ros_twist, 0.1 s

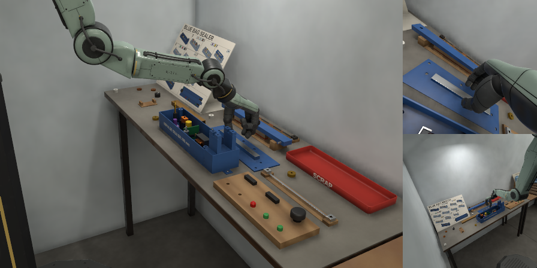R 620 -157 49, 0 0 -100, 99 -12 0, 35, tips 20 29 149, 30 83 150, 8 83 150, -13 48 80. Base. Camera -225 -1154 671, 51 74 -43, 83 -56 2

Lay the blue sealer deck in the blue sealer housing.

twist: {linear: {x: 0.005, y: 0.000, z: -0.062}, angular: {x: 0.00, y: 0.00, z: 0.00}}
gripper: {position: 0.035}
thumb: {thumb_x: 0.000, thumb_y: 0.000, thumb_z: 0.000}
index: {index_x: 0.000, index_y: 0.000, index_z: 0.000}
middle: {middle_x: 0.000, middle_y: 0.000, middle_z: 0.000}
ring: {ring_x: 0.000, ring_y: 0.000, ring_z: 0.000}
cmd_vel: {linear: {x: 0.000, y: 0.000}, angular: {z: 0.00}}
